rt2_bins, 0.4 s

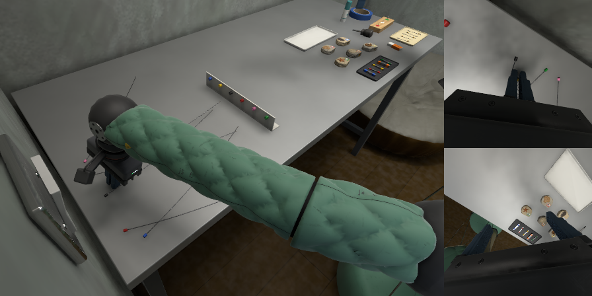R 416 -612 252, 0 0 -100, 0 -100 0, 110. L 1108 -72 18, 27 -6 -96, 75 -61 26, 5. Camera 901 302 534, -7 -68 -73, -100 5 5

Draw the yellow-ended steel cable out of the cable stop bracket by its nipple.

0 128 128 128 128 128 128 0 130 126 128 128 128 128 221
